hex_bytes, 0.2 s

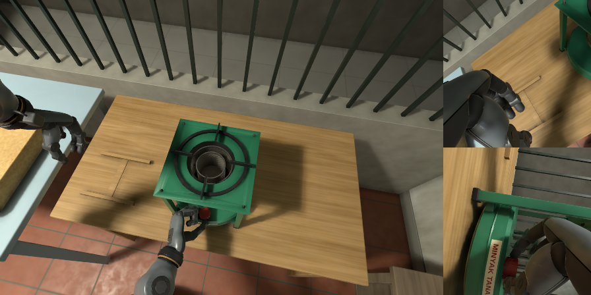R -54 714 158, 75 47 46, -43 -18 88, 14, tips 17 26 123, 26 69 123, 6 45 65, -13 42 57. L -358 491 259, -2 90 -43, -17 -42 -89, 29, tips 17 -24 124, 26 -69 125, 6 -69 125, -13 -40 66. Base. Camera 1520, 1 87 49, 100 -1 0

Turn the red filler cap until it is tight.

82B7ED771800800800B837FF7F680D80183080D800801841800800833800800800800800800B3A8008008008008008008008008008008008008028007F8
